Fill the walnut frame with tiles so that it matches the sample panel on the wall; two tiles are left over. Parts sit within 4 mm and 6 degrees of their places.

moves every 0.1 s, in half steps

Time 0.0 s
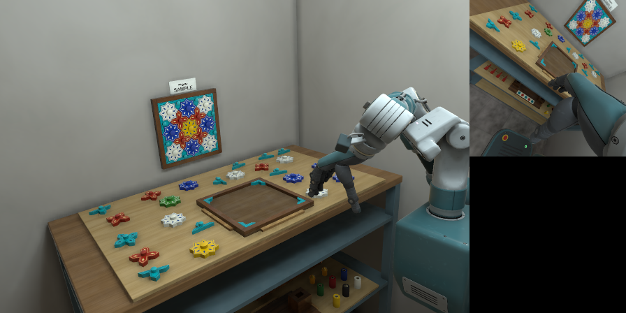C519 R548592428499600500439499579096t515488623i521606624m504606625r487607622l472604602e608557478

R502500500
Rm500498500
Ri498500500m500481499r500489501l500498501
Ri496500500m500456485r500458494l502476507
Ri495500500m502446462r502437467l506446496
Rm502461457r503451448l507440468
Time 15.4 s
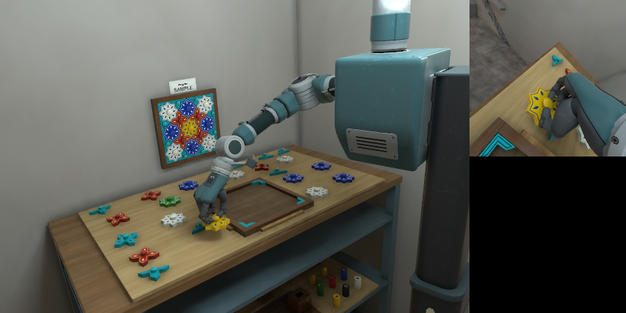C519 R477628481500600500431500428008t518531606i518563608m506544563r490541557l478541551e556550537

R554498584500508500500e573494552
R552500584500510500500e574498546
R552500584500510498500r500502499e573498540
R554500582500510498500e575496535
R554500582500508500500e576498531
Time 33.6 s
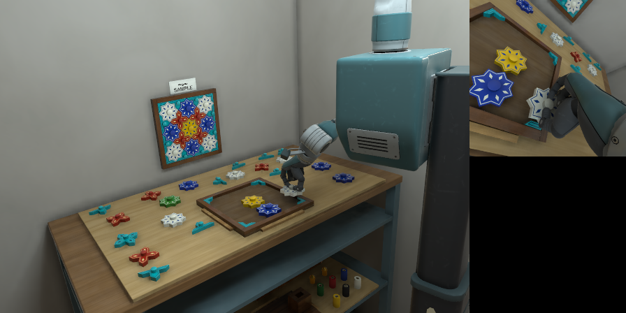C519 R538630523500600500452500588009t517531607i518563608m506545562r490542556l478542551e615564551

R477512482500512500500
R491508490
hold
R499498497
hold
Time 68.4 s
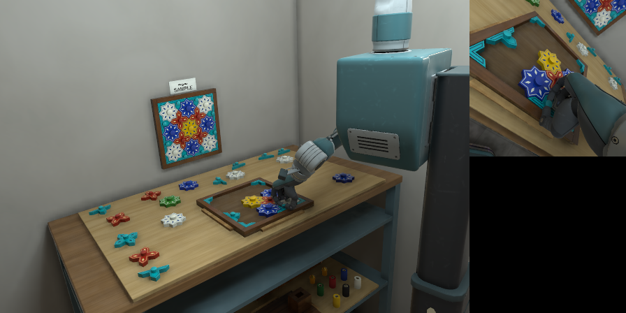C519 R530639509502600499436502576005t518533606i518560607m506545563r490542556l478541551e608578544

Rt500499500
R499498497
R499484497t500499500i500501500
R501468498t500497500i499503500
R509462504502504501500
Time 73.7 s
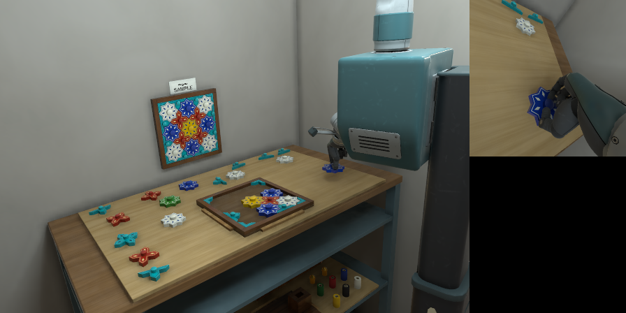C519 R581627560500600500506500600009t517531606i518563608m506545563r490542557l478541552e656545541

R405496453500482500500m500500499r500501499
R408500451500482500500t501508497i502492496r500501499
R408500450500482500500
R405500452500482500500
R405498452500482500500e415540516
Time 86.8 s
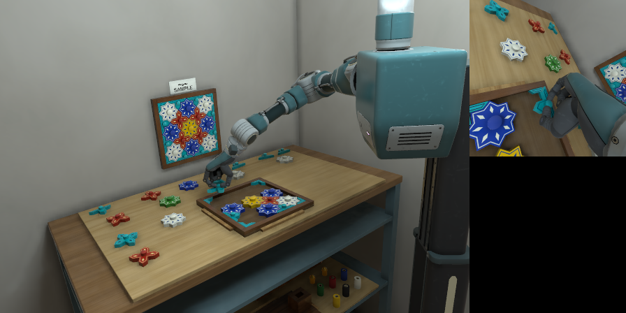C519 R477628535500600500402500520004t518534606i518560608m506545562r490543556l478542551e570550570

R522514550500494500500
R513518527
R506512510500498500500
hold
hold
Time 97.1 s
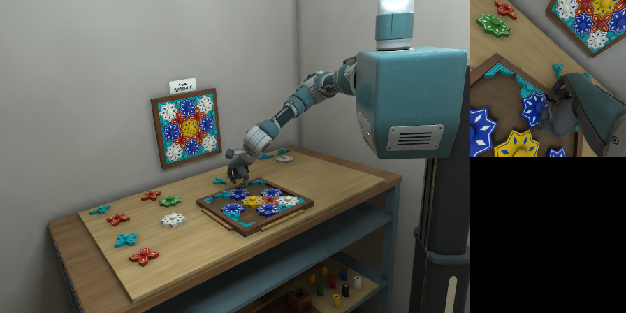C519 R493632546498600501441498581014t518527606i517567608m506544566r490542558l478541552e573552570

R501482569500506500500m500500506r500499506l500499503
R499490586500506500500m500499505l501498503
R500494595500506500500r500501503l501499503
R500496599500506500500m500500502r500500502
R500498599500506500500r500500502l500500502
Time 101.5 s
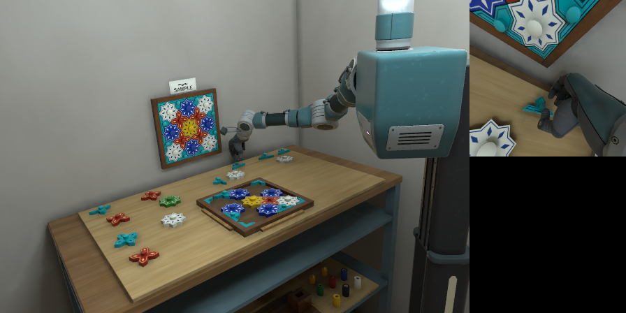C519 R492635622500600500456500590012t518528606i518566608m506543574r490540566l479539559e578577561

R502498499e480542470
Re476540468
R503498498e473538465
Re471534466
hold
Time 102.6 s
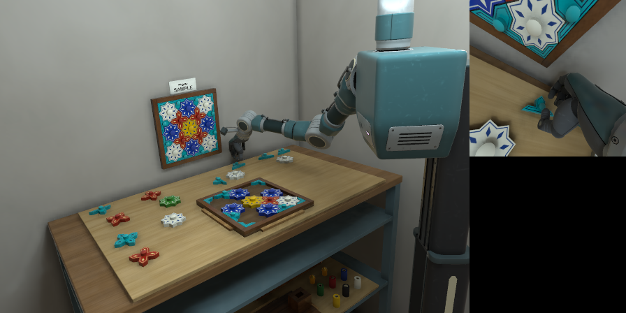C519 R492636622500600500456500590012t518528606i518566608m506543574r490540566l479539559e572589551

R502516492
R501516495t500503500i500497500
R501514497t500502499i500498499
R502512499t500504498i501496498m500500498r500500498l500501499
Rt500499500i500499500m499500500r500499500l500500501
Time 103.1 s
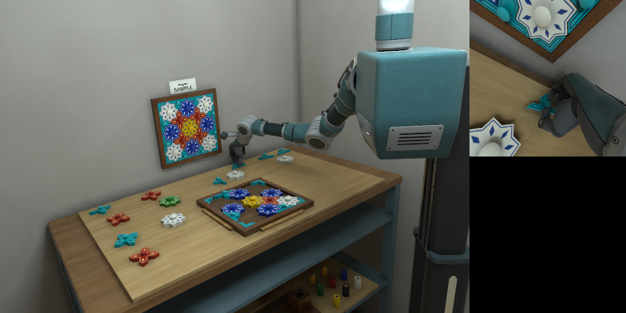C519 R492640622500600500456500590008t518531605i518564607m507543574r490540566l479539559e572590550

R502502496t500501500i500498500m500500499r500500499l501500500
Rt500500501i500500501m500500501r500500501l500500501
Rt499504501i500496501m500500501
hold
Rt500504500i501495500
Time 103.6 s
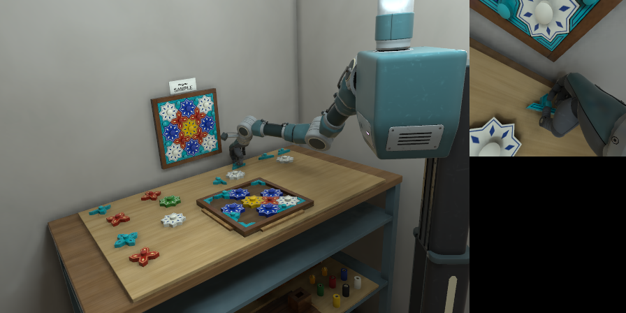C519 R492641621500600500456500590004t517533607i518561608m506543574r490540566l478539560e572590550

Rt500500499i500498499
Rt501502498i501496497m500500498r500500498l501500498
Rt501505497i501494496m500500497r500500497
R501490497t501506497m500500497r500500497l501500497
R502476496t501507497i501493497m500500497r500500497
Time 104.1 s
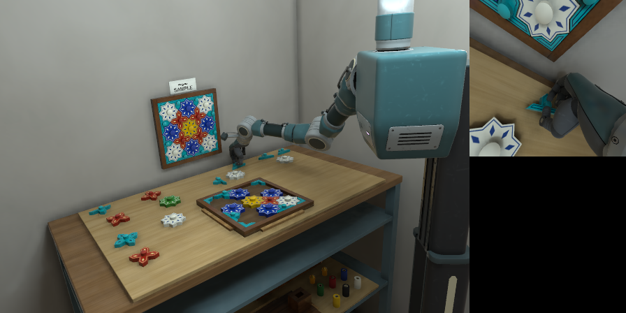C519 R492640621500600500456500590004t518533606i518560608m506543571r490540563l479539558e572590550

R504464495500496500500t500505498i501495498m500500497r500500497l501500497
R505460493500490500500t500503499i500497499m500500497r500500497
R511460480500480500500m500500497r500500497l500500498
R520458458500470500500r500501498l500501498
R532464435500464500500i501496498m500501498
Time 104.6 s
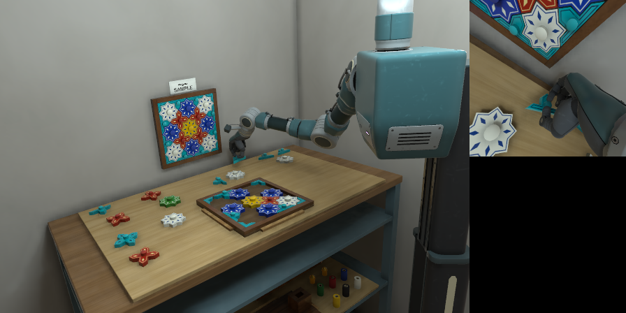C519 R494631617500600500444500583004t518533606i518560608m506543567r490540559l479540554e579589552

R540476418500460500500t500504498l500501499
R545490406500460500500t500505498i501495498m500501498r499501499l500501499
R546496401498460501500t501506497i501494497r499501498
R546500401497460499500m500500498l500501498
R547500403499460498500t501507497i501493496r500501498
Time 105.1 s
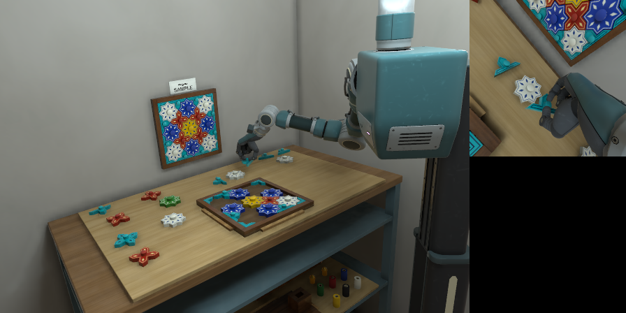C519 R506627594500600501418499558004t518533606i518560608m506545564r490541557l478541552e602592549

R547500403497462499500
R547500403497462499500t500508497m500501499r500501499
R546500404500460500500
R546502401500460500500
R547502403497460499500
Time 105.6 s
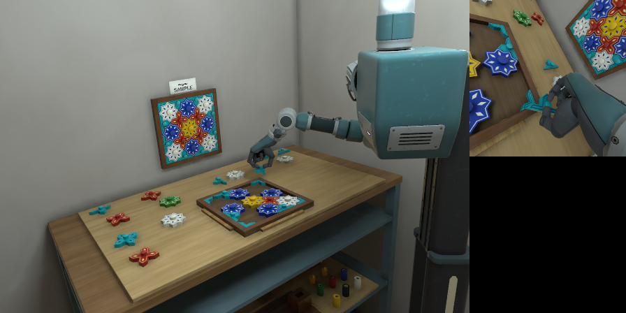C519 R518627568499600501403499525005t517533606i518560608m506545562r490542556l478542551e621591543

R546502404497460499500
R546500404497460499500
R547502403499462498500
R544506409500462500500
R537510420497460499500
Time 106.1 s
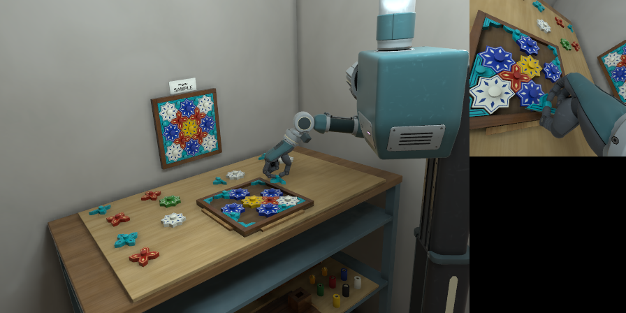C519 R529628545500600501400500493005t517533606i518560608m506545562r490542556l478542551e635586537

R528514437497464499500
R516518460500468500500
R508516479500478500500t501506497r500501500
R502508492499490498500t501504498i501495498
Rt501503498i501496498m500499502r500500501l500500501
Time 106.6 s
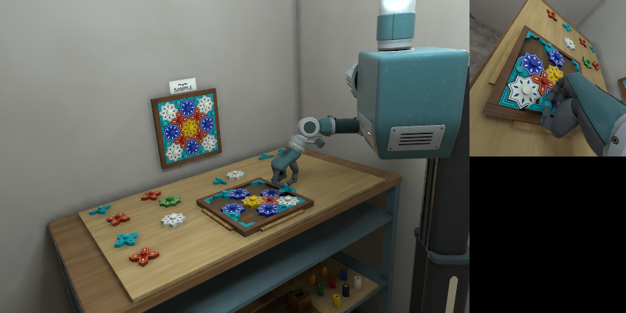C519 R535632534500600501406500466005t518533606i518560608m506545562r490543556l478542551e638582538

R499500498r500499502
Rm500499502l501499502
Rm500500502
hold
R496502498
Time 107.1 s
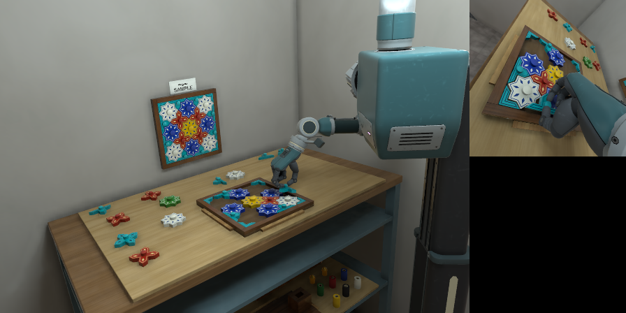C519 R535632534500600500406500466004t518533606i518559608m506544566r490542558l479541553e638582539

hold
R499500498
hold
hold
R499504498497500499500
R498510501496502498500
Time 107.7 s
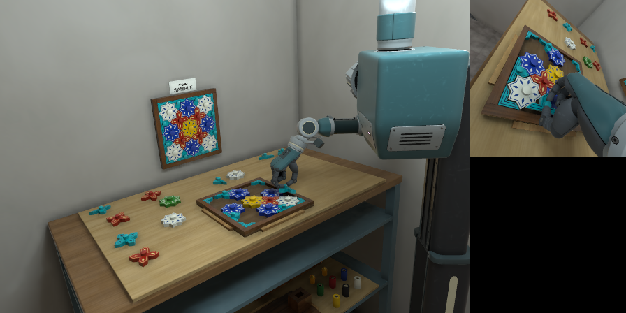C519 R534632534500600500406500466004t518533606i518560608m506545566r490542558l479541553e637582539

R498514501
R500514500499500498500
R499514498
R499512498
R501514497
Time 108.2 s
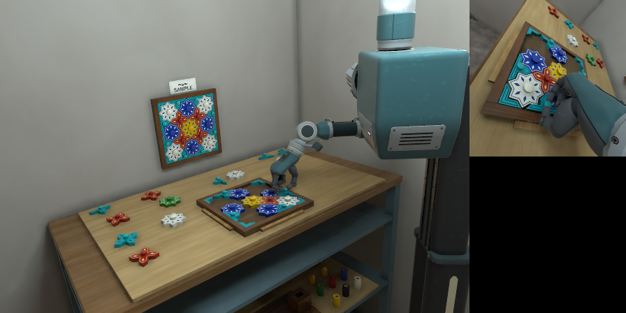C519 R534636534501600498406501466004t518533606i518559608m506545566r490542558l479541553e637583539

R499516498t499504498
R499518498i501495498m500500499
R499520498t499505499i501494497r500501499l500500499
R499520498t500506499i501493498m500500498l500501499
R499520498i501492498r500501498l500501499
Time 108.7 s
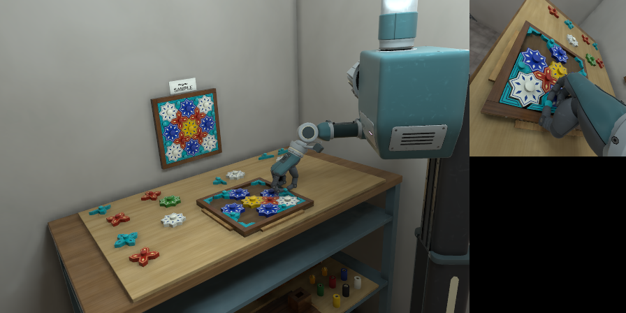C519 R535637534500600498406500466005t518533605i518561607m506545565r490543558l479541552e637584538

Rt500507498i501491497m500500498l500501499
hold
R499518498
R499508498500500500500
R501500497
R501498497500504500500
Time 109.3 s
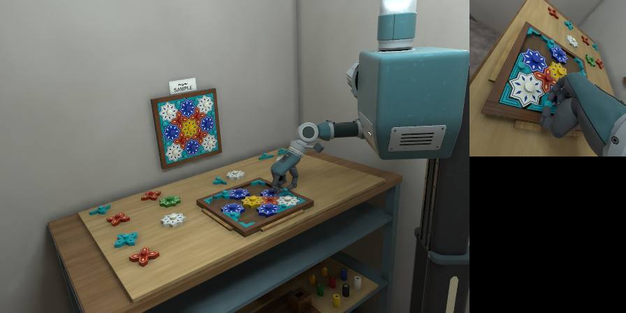C519 R534636534500600498406499466005t518533605i518560608m506545563r490543556l478542551e637583538

R502500496500508500500
R502508496t500508497
R501514495
R501520497
R501524497
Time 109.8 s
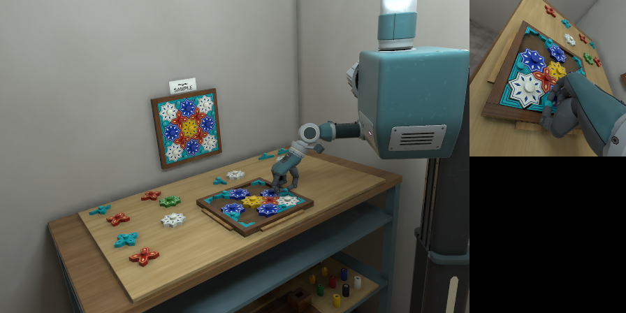C519 R535637534499600498405498469005t518533605i518561607m506545563r490543556l478542551e638584536

R501524497
hold
hold
R501510497499500498500
R501500497500500500500
R501498495500504500500
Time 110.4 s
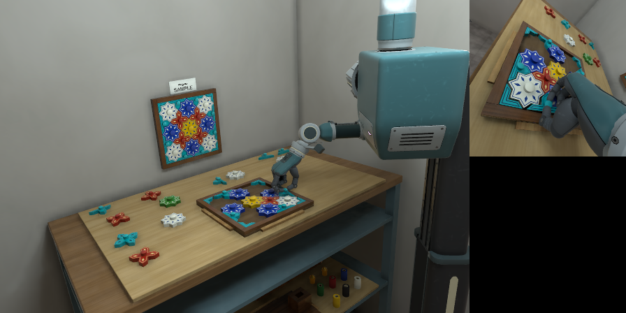C519 R535636534498600498405498469005t518533605i518560608m506545563r490543556l478542551e639584536

R503500494500506500500
R501508495
R501516497t500505499i501493497
R497516499i501494497
R497512499t500503499i501496498m500500501r499500501
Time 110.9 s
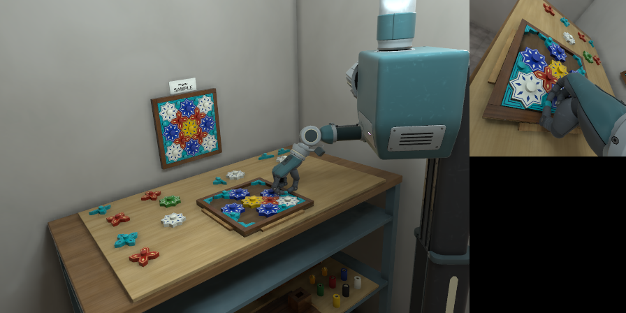C519 R535639533498600498404497472004t517534606i518560609m506545563r490543556l478542551e639585534

R498512501t500504499i501495497l500499501
Ri501494497
Rt501506498r500500499
Ri501493497l501500499
Rt501507497i501492496m500500499
R500502500
R500500500t501505498i501494497
Rt500502499i500498499m500500501
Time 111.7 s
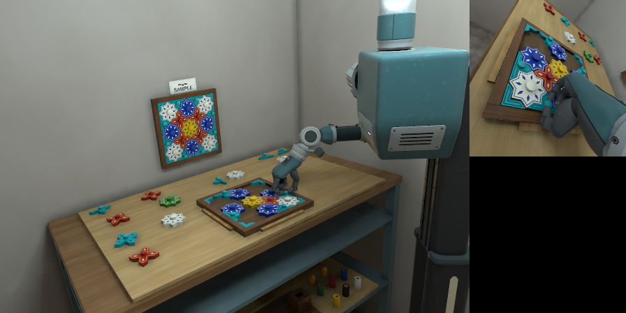C519 R535639534498600498404498472004t518533606i518560608m506545563r490543556l478541551e639585535

Rt500499500i500501500m500500501
Rt500498500
Ri500501500
hold
R499498498t500497500i500503500
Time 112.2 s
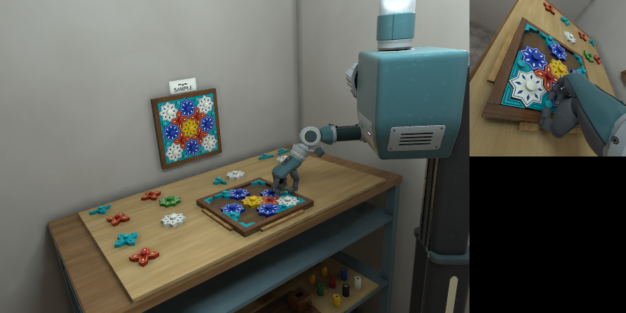C519 R535639534498600498404498472007t518531605i518562608m506545564r490543556l478541551e639585535

R499484498e502500496
R500468500500502500500t500499500m500499502r500499502l500499501e503496501
R501462509500504500500t500500501m500499506r500498504l501497503
R503466521500508500500t499497501i499503500m500499507r500499503l500498505
R505474548502514499500t499495501i499505500m500500506r500499506
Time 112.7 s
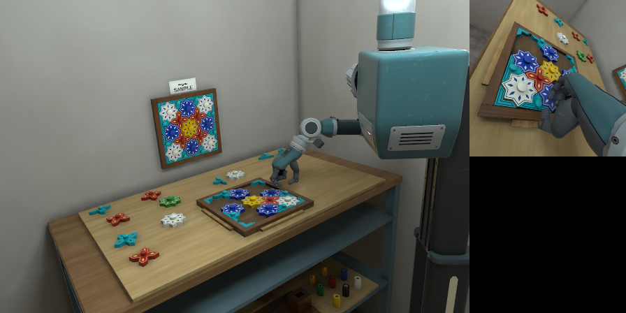C519 R535631538498600498403498476012t517528606i517566608m506543570r490541560l478539555e640584535

R509480574502520499500m500500504l501500503
R511488593500522500500m500500503r500499505l501500502
R512496604500522500500r500500502l501500502
R513500609502522499500r500500502l500500502
R511498610502522499500
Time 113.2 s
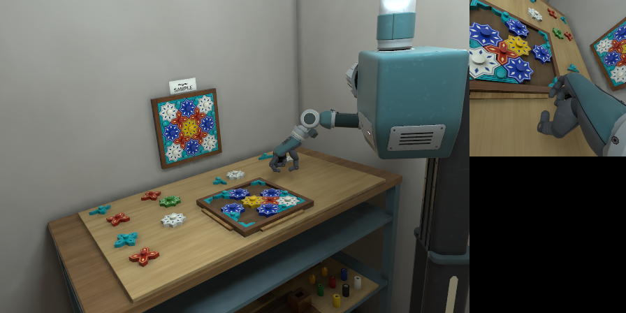C519 R539630565498600499400498497017t517525607i517569608m506543574r490540566l479539559e640581538

R513498609502524499500
R513498609502524499500
R513498609502522499500
R512498611502522499500
R513498609502522499500
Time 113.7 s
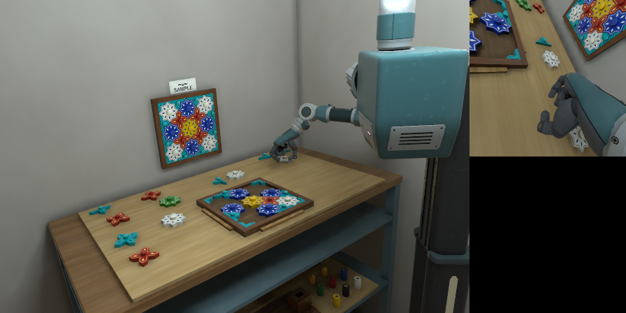C519 R542629592499600499401499516017t517525607i517569608m506543574r490540566l479539559e634580544

R513498609502522499500
R513500609502524499500
R513500609502524499500
R513506601502522499500
R510514589502522499500
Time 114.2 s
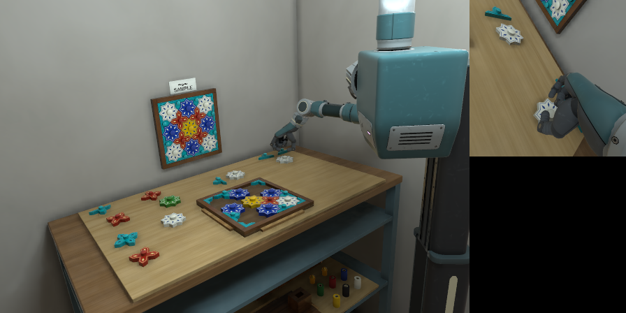C519 R547631624499600498408500538017t517525607i517569608m506543574r490540566l479539559e622577554

R507526563504520500500
R505530536504518500500
R503522512
hold
hold
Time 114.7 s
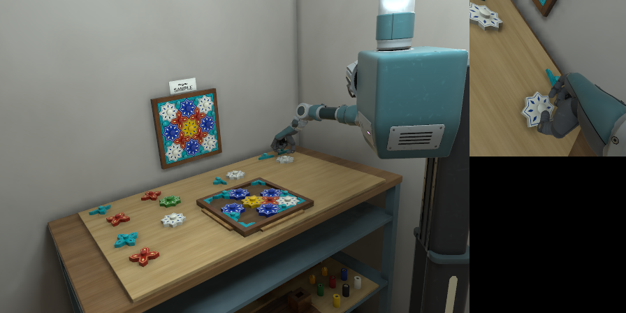C519 R547636632500600500412500547017t517525607i517569608m506543574r490540566l479539559e617578556

hold
hold
R501498497
hold
R502498496
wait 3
R502508496
R506518494500502500500
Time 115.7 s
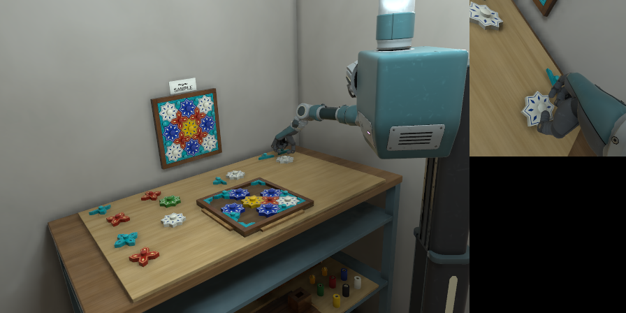C519 R548637632500600500412500547017t517525607i517569608m506543574r490540566l479539559e617578556

R504522495
R502518496t500503500i500497500
R501516497t500502499i500498499
R501514497t501505498i501496498m500500498r500500498l500501499
Rt500499500i500499500m500500501r500500499l500500501
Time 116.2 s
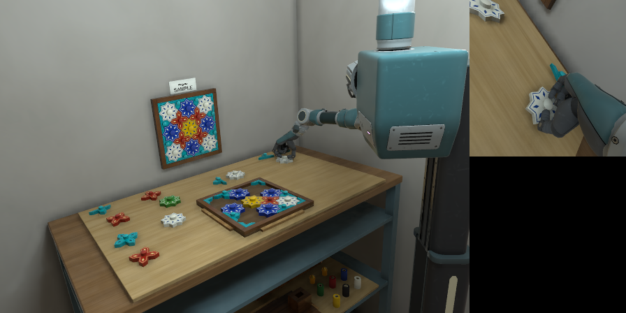C519 R548642632500600500412500548013t517527606i517567607m506543573r490540566l478539559e616580555

Rt500501500i500497500m500501500l501500500
Rt500500501i500499501m500500501r500500501l501500501
Rt500504501i500496501
Rt500504500i500496500
Rt500502500i500495500
Rt500502499i500498499
Rt501505497i501496497m500500497r500500497l500500498
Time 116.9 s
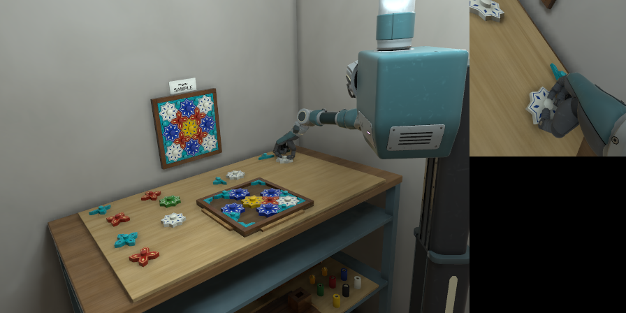C519 R548642632500600500412500548009t517529607i518563608m506543574r490540566l479539560e616580555

R501498497t501508496i501493496
R501486497m500500497r500500497l501500497
R500472496t501508497m500500497r500500497
R499462494500502500500m500500497l501501497e509480511
R496458489499504498500i501492497m500500497r500500497
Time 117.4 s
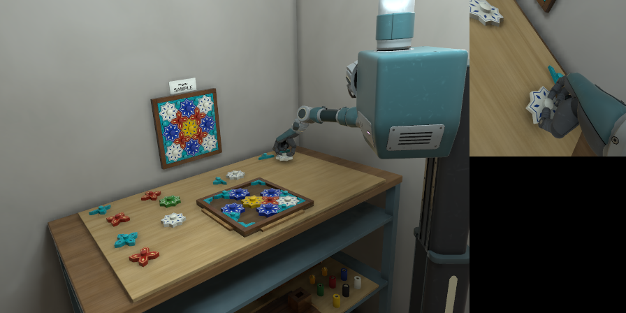C519 R548638631500600500412500548008t518531606i518563607m506543569r490540561l479539556e618578555

R489452474499506498500m500500497l500500498
R480452454500506500500m500500497r500501497l500500498
R470464429500508500500
R460478412500508500500m500501498r500501498l500501498
R456490405500508500500
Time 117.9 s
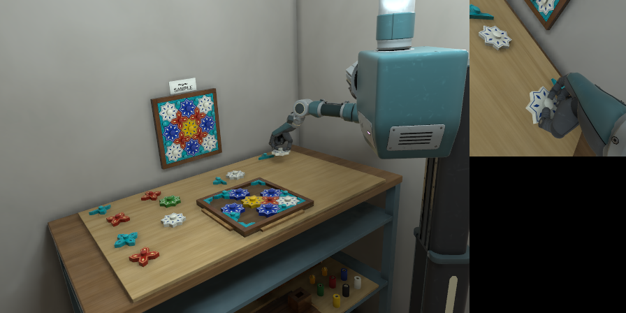C519 R542628618500600500416500554008t518531606i518563608m506544565r490541558l479540552e625577552

R455496404500508500500t500507497m500501498r499501498
R456500405500510500500
R454500406500510500500m500501499r500501499l500501499
R454500406500508500500
R456500405499508498500
